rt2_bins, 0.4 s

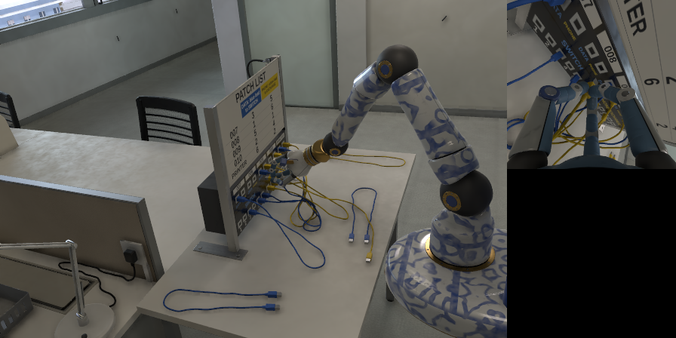R 629 -184 193, 84 -1 -54, 26 -87 42, 5, tips 0 -13 144, 3 2 140, -12 8 145. Base. Camera 69 1019 938, 41 -78 -47, -91 -41 -12

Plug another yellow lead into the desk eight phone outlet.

0 143 129 123 128 135 128 255 128 124 132 134 131 132 124 131 133 128 128 128
